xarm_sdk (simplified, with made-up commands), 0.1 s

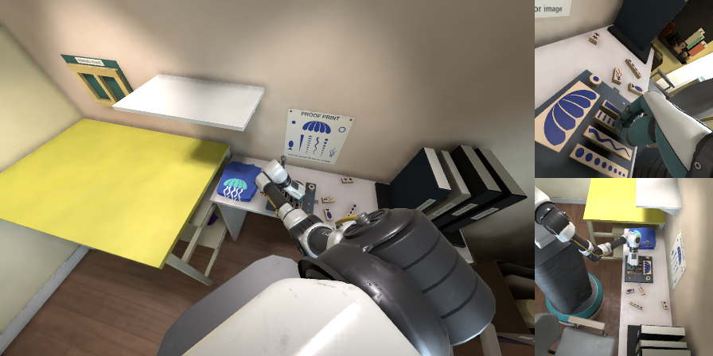R 361 -422 54, 0 0 -100, -75 -66 0, 0, tips 15 40 124, 24 51 125, 6 51 125, -10 40 66, -21 39 60. Base. Head -34 52. Camera 57 -47 806, 51 -35 -79, -57 -82 0
arm.set_servo_cartesian([361.1, -422.3, 54.1, 179.9, 0.1, -48.4])
arm.set_gripper_position(0)
arm.move_thumb(15.3, 40.0, 124.1)
arm.move_index(24.2, 50.7, 125.4)
arm.move_middle(6.4, 51.3, 125.1)
arm.move_ring(-9.7, 40.5, 65.9)
arm.move_little(-21.0, 38.6, 59.7)
base.move(0.0, 0.0, 0.0)
head.move(-34.5, 51.5)

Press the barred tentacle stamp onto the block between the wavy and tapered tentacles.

arm.set_servo_cartesian([360.3, -419.6, 41.9, 179.8, 0.2, -48.4])
arm.move_thumb(15.3, 42.0, 124.1)
arm.move_index(23.6, 48.8, 124.8)
arm.move_middle(6.4, 49.4, 124.9)
arm.move_ring(-9.9, 40.4, 65.6)
arm.move_little(-20.7, 38.6, 59.7)
head.move(-34.3, 51.5)
